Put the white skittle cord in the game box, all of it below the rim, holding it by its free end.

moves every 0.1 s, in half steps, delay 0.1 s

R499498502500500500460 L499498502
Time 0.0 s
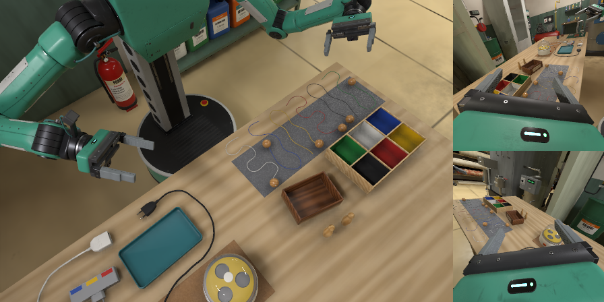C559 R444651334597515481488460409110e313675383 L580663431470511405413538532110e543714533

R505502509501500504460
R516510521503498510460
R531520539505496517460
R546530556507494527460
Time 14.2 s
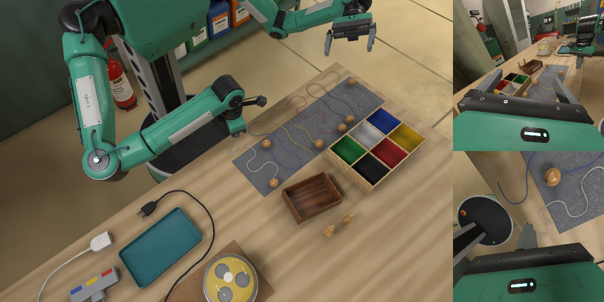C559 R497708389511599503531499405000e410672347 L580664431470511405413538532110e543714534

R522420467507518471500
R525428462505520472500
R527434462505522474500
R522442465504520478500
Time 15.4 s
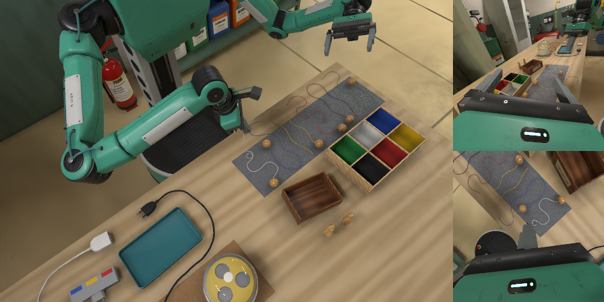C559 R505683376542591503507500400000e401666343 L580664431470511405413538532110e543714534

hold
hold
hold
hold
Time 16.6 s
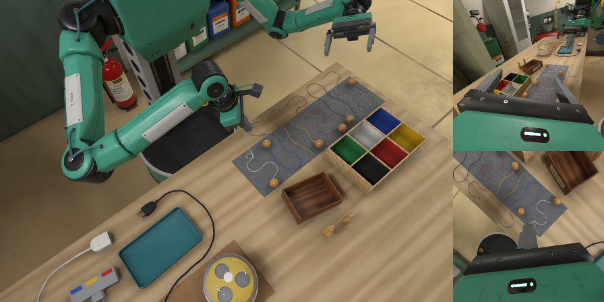C559 R506678375542591500499500400000e403665343 L580664431470511405413538532110e543714534

R520398474499518498500
R519396472499516498500
R521390471499516498500
R521392471499518498500
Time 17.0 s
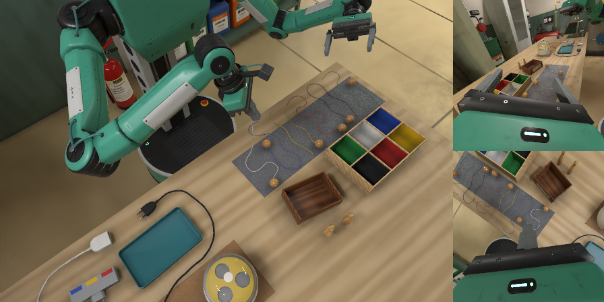C559 R511656369543590494487500401000e411653342 L580664431470511405413538532110e543714534

R521392471499518498500e527410501
R520392474499518498500e522402504
R519390472499518498500e517396510
R519394472497516497500e521408515
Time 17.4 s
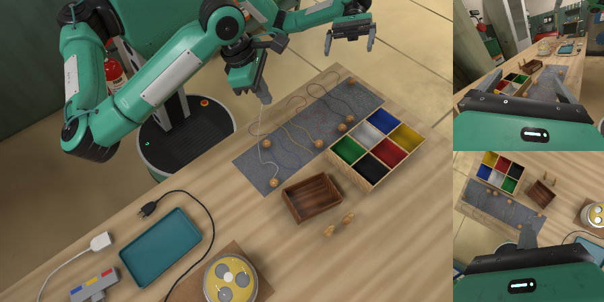C559 R516633362542590489473500404000e417634342 L580664431470511405413538532110e543714534

R519396472497518497500e524418520
R519404472499518498500e519416524
R521416471499518496500e517428524
R519434472499516496500e521450523
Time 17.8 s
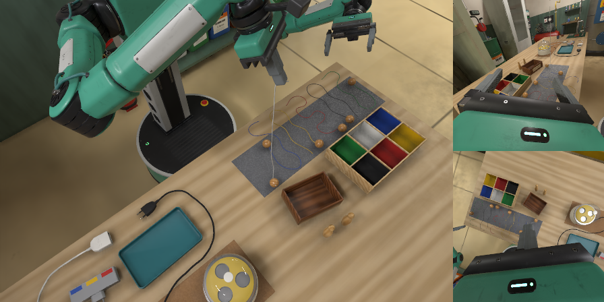C559 R521611356541589482461500408000e422614346 L580664431470511405413538532110e543714534

R516446475497516497500
R513452478497516497500
R509452481499514496500
R508452477499512498500
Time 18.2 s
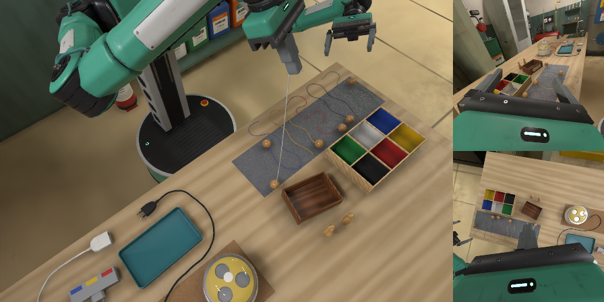C559 R525600351541588477450500413000e426604351 L581664431470511405413538532110e543714534

R513452472498506499500
R518452468498502499500
R522454467497502497500
R523454471
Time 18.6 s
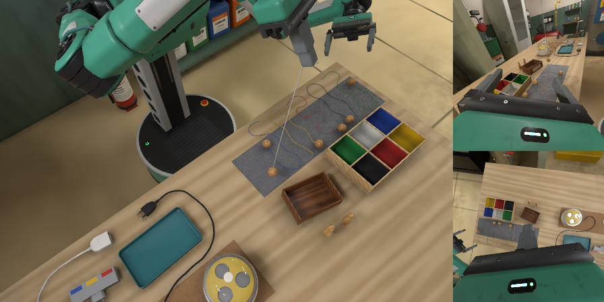C559 R530590344540588474446500416000e431597357 L580664431470511405413538532110e543714534

R523462477
R522470482499502496500
R522482482
R520492482497500497500
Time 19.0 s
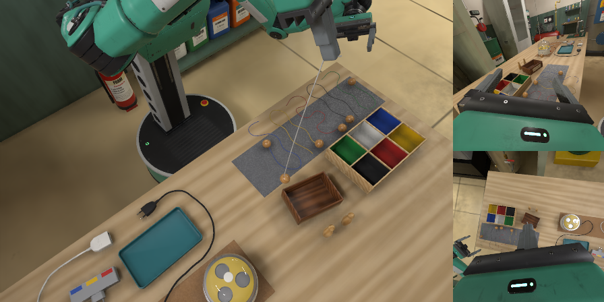C559 R535582339542587473445500416000e438591364 L581664431470511405413538532110e543714534

R521498484497500497500
R520498482497502497500
R521498484
R521496484499502496500
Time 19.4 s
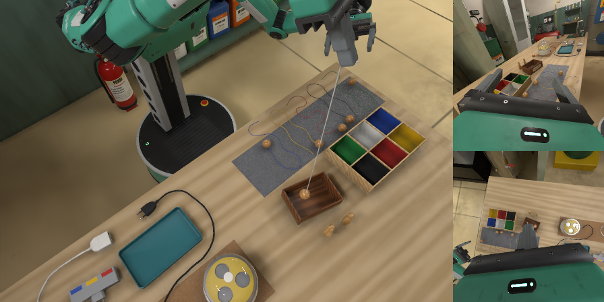C559 R541582335543586472445500417000e443589369 L580664431470511405413538532110e543714534

R519496485
R515498486498500499500
R508498492498500499500
R503498497
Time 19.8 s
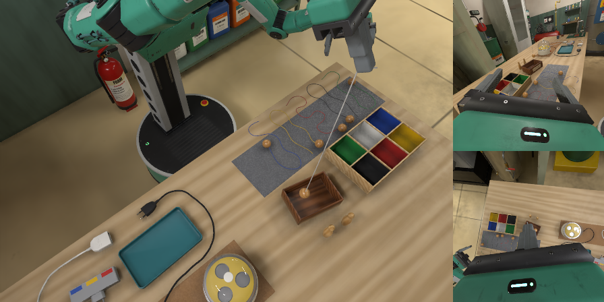C559 R546582332544585471445500417000e449587376 L581664431470511405413538532110e543714534

hold
hold
R494500500
hold
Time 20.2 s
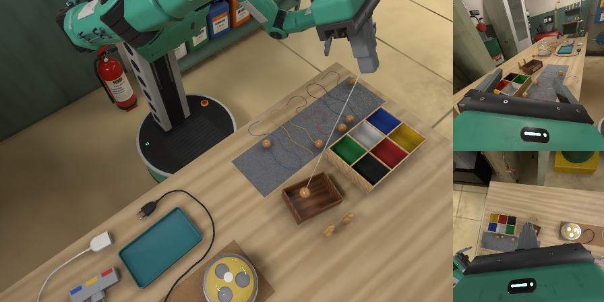C559 R546582331544585471445500417000e450587378 L580664431470511405413538532110e543714534

hold
hold
R492500502
R490500503
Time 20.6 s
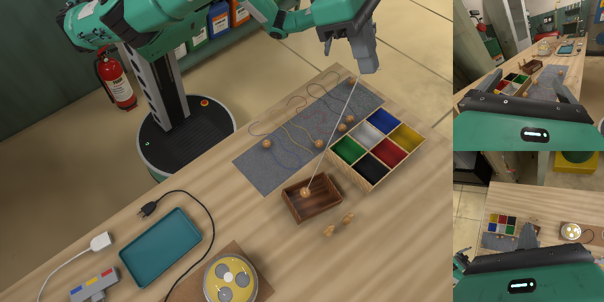C559 R546582331544585471444500417000e450587378 L581664431470511405413538532110e543714534

hold
hold
hold
hold
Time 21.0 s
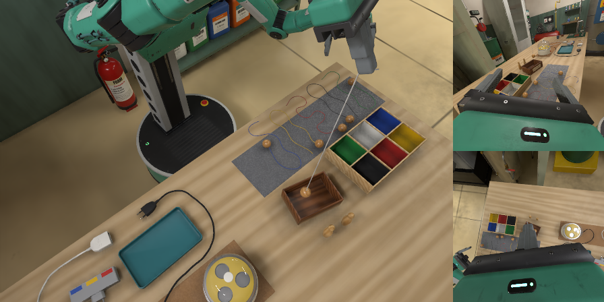C559 R546582331544585471444500417000e449587377 L580664431470511405413538532110e543714534

hold
hold
hold
hold
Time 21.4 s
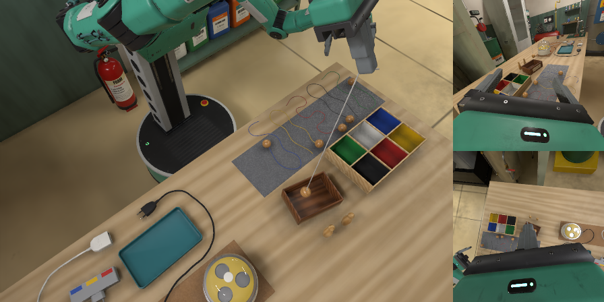C559 R546582331544585471444500417000e449587377 L580664431470511405413538532110e543714534

hold
hold
hold
hold
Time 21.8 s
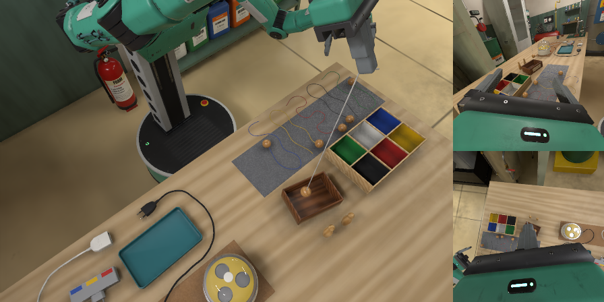C559 R546582331544585471444500417000e449587377 L580664431470511405413538532110e543714534

hold
hold
hold
hold
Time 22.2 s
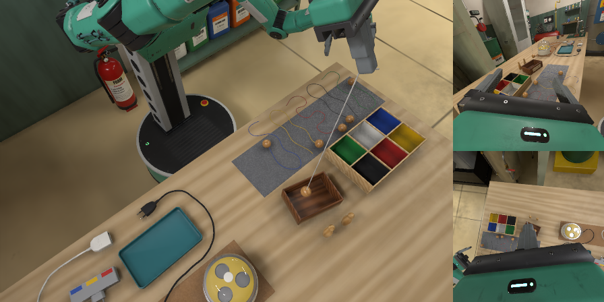C559 R546582331544585471444500417000e449587377 L580664431470511405413538532110e543714534

hold
hold
hold
hold
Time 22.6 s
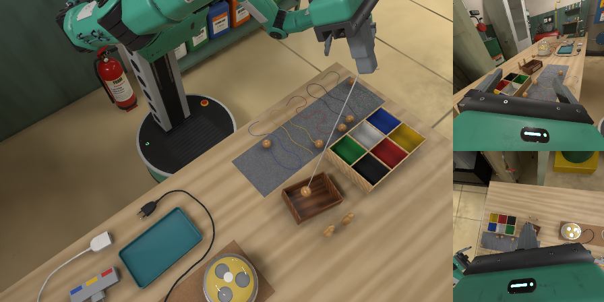C559 R546582331544585471444500417000e449587377 L580664431470511405413538532110e543714534

R494508502
R496520501
R496536499
R494548500502500501500
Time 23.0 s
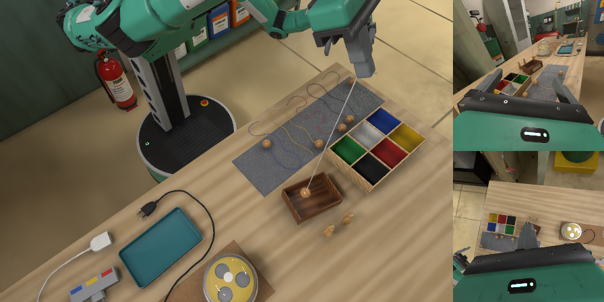C559 R546585331544585470444500417000e448589374 L580664431470511405413538532110e543714534

R494556500503500503500
R496558501
R497558503502498501500
R496562501503498503500
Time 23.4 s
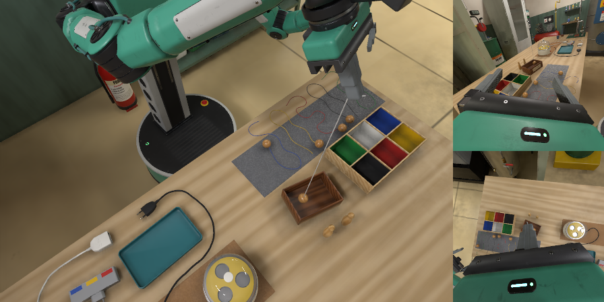C559 R546598331542586471445500417000e444597366 L581664431470511405413538532110e543714534

R499570502
R503582503503500503500
R510594506
R515602510503498503500
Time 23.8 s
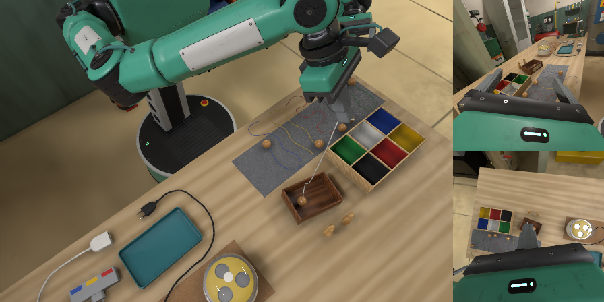C559 R547614332541587473445500417000e441606359 L580664431470511405413538532110e543714534

R520604513503498505500
R522602513503498505500
R523604515
R518602512503500503500e515560500
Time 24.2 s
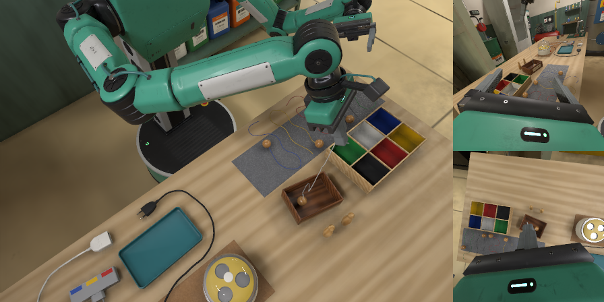C559 R552638335538589476446500416000e443618356 L581664431470511405413538532110e543714534

R510602508503500503500e516560500
R505602505503498503500
R501602502
R498604501
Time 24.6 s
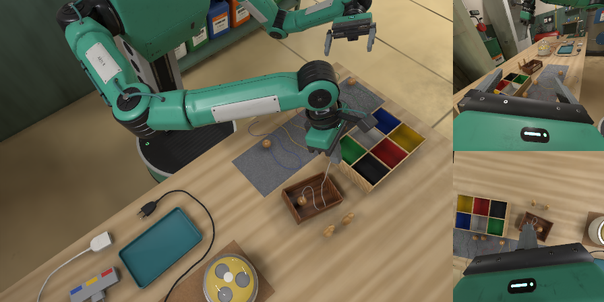C559 R555661336536591478447500415000e444630356 L581664431470511405413538532110e543714534

R496602501
R496600501
R496602501500498500500
R498600501
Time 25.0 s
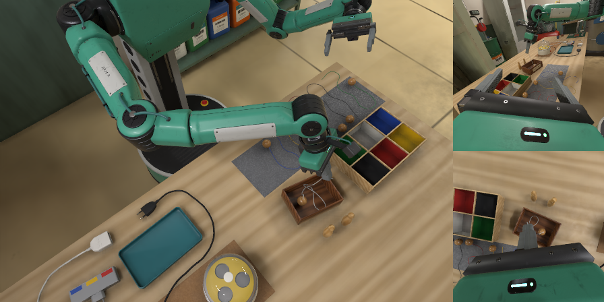C559 R555684336536591478447500415000e443642354 L580664431470511405413538532110e543714534

R498592501
R496580501
R496564501
R496546501
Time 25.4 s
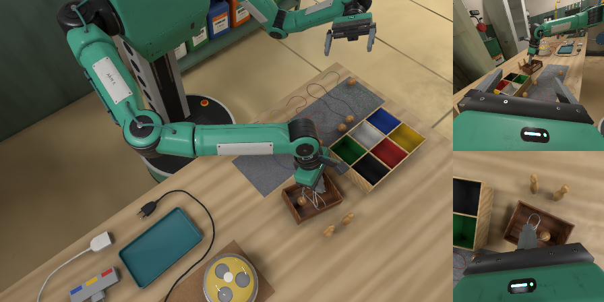C559 R555704336536591478448500415000e442653355 L581664431470511405413538532110e543714534

R498530501500498500500
R498516499
R496506499
hold
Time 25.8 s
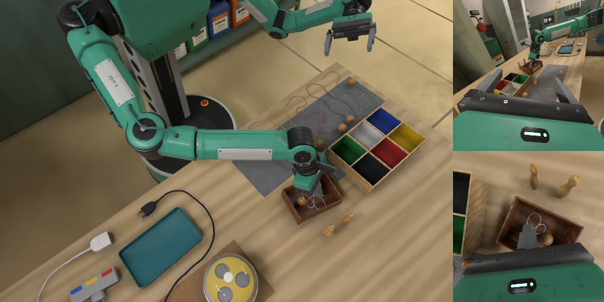C559 R555710336536591478448500414000e442656356 L581664431470511405413538532110e543714534

hold
hold
R498498501
R498498501500500500515
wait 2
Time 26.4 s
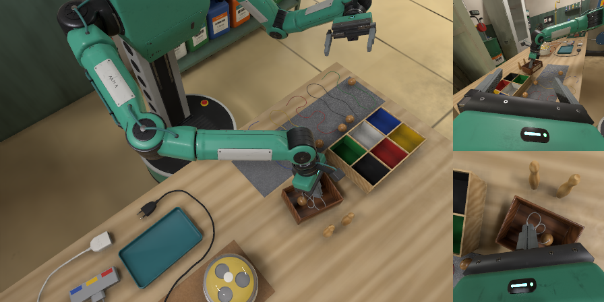C559 R555710336536591478448500414010e442657356 L580664431470511405413538532110e543714534

hold
R496494501
R496486501
R494472502
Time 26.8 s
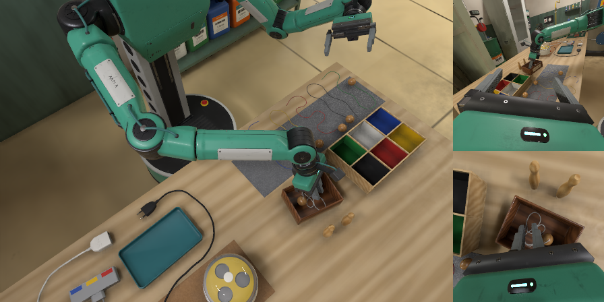C559 R555710336536591478448500414015e442657356 L580664431470511405413538532110e543714534

R489446505
R482422509
R473412516
R466406520
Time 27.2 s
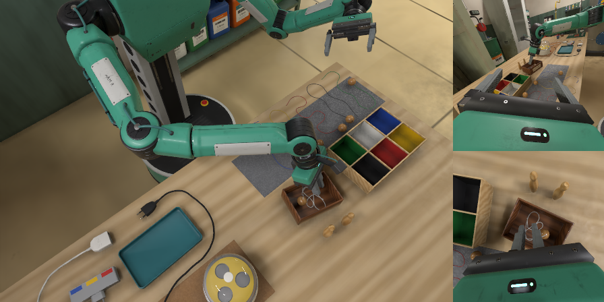C559 R553699337536591478448500414015e440652354 L581664431470511405413538532110e543714534

R457410524500500500500
R452418528
R457436524
R470460519
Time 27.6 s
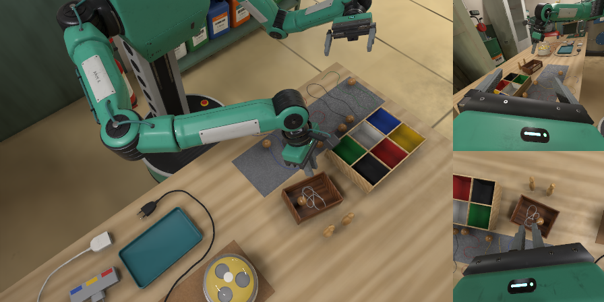C559 R545680342536590478448500414015e432643348 L580664431470511405413538532110e543714534

R484480509
hold
hold
hold
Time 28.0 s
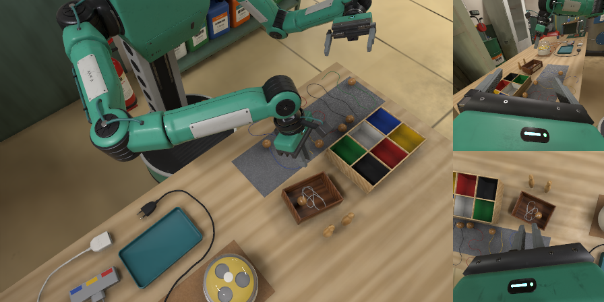C559 R541675345536591478448500414015e430641347 L580664431470511405413538532110e543714534

hold
R498498501
R500498500
hold
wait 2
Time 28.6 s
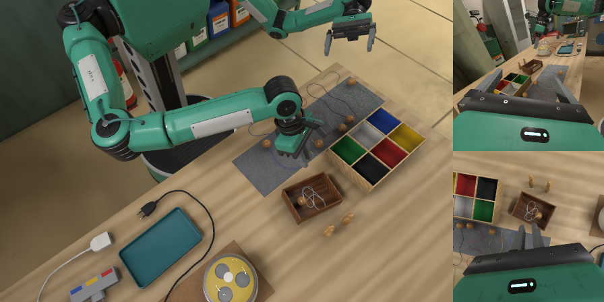C559 R542675344536591478448500414015e430641347 L580664431470511405413538532110e543714534

hold
hold
hold
hold
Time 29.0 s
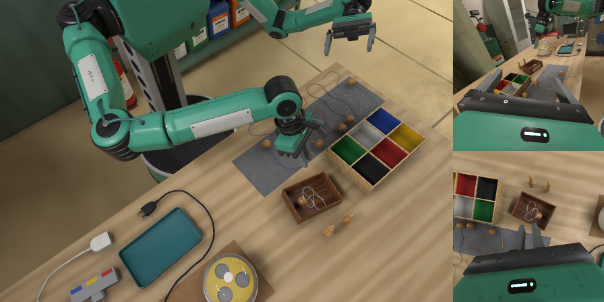C559 R542675345536591478448500414015e430641347 L580664431470511405413538532110e543714534

hold
hold
hold
hold
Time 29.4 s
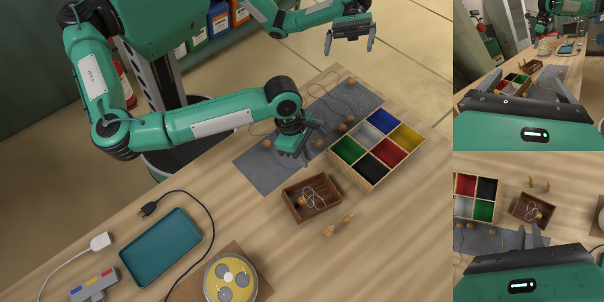C559 R542675345536591478448500414015e430641347 L580664431470511405413538532110e543714534

done
